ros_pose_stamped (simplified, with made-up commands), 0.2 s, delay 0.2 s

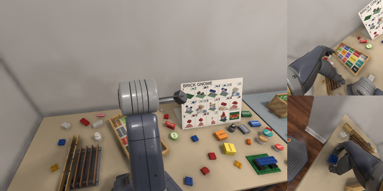R 307 42 21, 0 0 -100, -3 100 0, 48, tips 15 15 124, 24 78 125, 6 78 125, -10 40 66, -22 39 59. L 426 -48 381, 0 0 -100, -100 0 0, 96, tips 15 12 123, 21 -106 124, 4 -106 125, -13 -107 122, -28 -104 102. Base. Camera 116 -14 761, 75 -12 -65, -15 -99 0
right_pose: {position: {x: 0.3071, y: 0.0418, z: 0.0209}, orientation: {x: -0.013, y: 1.000, z: -0.002, w: 0.002}}
right_gripper: {position: 0.0476}
right_thumb: {thumb_x: 0.0150, thumb_y: 0.0153, thumb_z: 0.1241}
right_index: {index_x: 0.0243, index_y: 0.0781, index_z: 0.1254}
right_middle: {middle_x: 0.0064, middle_y: 0.0776, middle_z: 0.1251}
right_ring: {ring_x: -0.0097, ring_y: 0.0403, ring_z: 0.0658}
right_little: {little_x: -0.0217, little_y: 0.0387, little_z: 0.0591}
left_pose: {position: {x: 0.4256, y: -0.0484, z: 0.3813}, orientation: {x: 0.707, y: -0.707, z: -0.001, w: 0.000}}
left_gripper: {position: 0.0960}
left_thumb: {thumb_x: 0.0151, thumb_y: 0.0120, thumb_z: 0.1231}
left_index: {index_x: 0.0211, index_y: -0.1057, index_z: 0.1242}
left_middle: {middle_x: 0.0040, middle_y: -0.1062, middle_z: 0.1253}
left_ring: {ring_x: -0.0125, ring_y: -0.1069, ring_z: 0.1215}
left_little: {little_x: -0.0281, little_y: -0.1044, little_z: 0.1022}
base: {forward: 0.0000, left: 0.0000, turn_left: 0.000}

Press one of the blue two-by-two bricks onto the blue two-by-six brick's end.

right_pose: {position: {x: 0.3070, y: 0.0417, z: 0.0211}, orientation: {x: -0.013, y: 1.000, z: -0.002, w: 0.002}}
right_gripper: {position: 0.0354}
right_thumb: {thumb_x: 0.0150, thumb_y: 0.0214, thumb_z: 0.1241}
right_index: {index_x: 0.0238, index_y: 0.0707, index_z: 0.1254}
right_middle: {middle_x: 0.0064, middle_y: 0.0701, middle_z: 0.1251}
right_ring: {ring_x: -0.0097, ring_y: 0.0404, ring_z: 0.0660}
right_little: {little_x: -0.0213, little_y: 0.0394, little_z: 0.0588}
left_pose: {position: {x: 0.4255, y: -0.0486, z: 0.3813}, orientation: {x: 0.707, y: -0.707, z: -0.001, w: 0.000}}
